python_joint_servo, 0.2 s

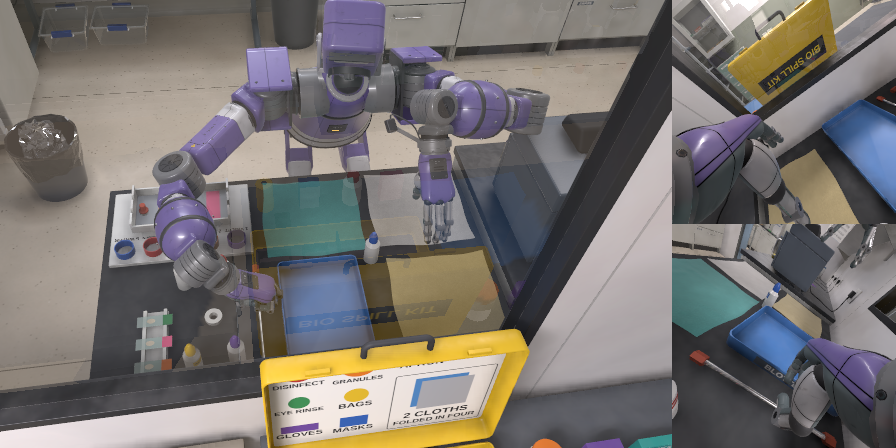R joints 114 49 -63 67 111 -90 -72, 590 -261 58, 0 0 -100, 0 100 0, 8, tips 17 30 106, 18 63 107, 6 43 74, -10 40 66. L joints 150 36 -77 105 79 -97 67, 546 88 262, 0 0 -100, -100 0 0, 96, tips 15 12 123, 21 -106 124, 4 -106 125, -13 -107 122. Torso joints 236. Base. Camera 1295 -255 1169, -63 14 -76, 16 99 5
right.servo_j([1.994, 0.848, -1.105, 1.164, 1.932, -1.579, -1.250])
right.gripper.move(0.008)
right.move_thumb(0.017, 0.030, 0.106)
right.move_index(0.018, 0.063, 0.107)
right.move_middle(0.006, 0.043, 0.074)
right.move_ring(-0.010, 0.040, 0.066)
left.servo_j([2.610, 0.635, -1.342, 1.831, 1.382, -1.691, 1.161])
left.gripper.move(0.096)
left.move_thumb(0.015, 0.012, 0.123)
left.move_index(0.021, -0.106, 0.124)
left.move_middle(0.004, -0.106, 0.125)
left.move_ring(-0.013, -0.107, 0.122)
torso.move(0.236)
base.move(0.000, 0.000, 0.000)

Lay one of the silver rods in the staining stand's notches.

right.servo_j([1.992, 0.848, -1.105, 1.164, 1.932, -1.577, -1.252])
right.move_thumb(0.018, 0.030, 0.106)
right.move_index(0.017, 0.063, 0.108)
right.move_middle(0.006, 0.044, 0.074)
